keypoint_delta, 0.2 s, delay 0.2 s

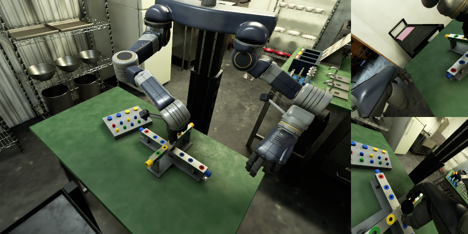R 23 552 539, 0 100 0, 15 0 99, 42, tips 15 18 124, 24 75 125, 6 75 125, -10 40 66, -21 39 59. L 277 469 349, -1 100 0, 75 1 66, 37, tips 15 -21 125, 23 -72 125, 6 -73 125, -10 -40 66, -21 -39 60. Base. Camera 1527, 4 64 77, 100 -6 0

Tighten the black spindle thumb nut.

R500500501498500510502501488t500502500i500491500m501491500r500500500l500500500 L500500500t500501500i500500500m500500500r500500500l500500500 B500500500
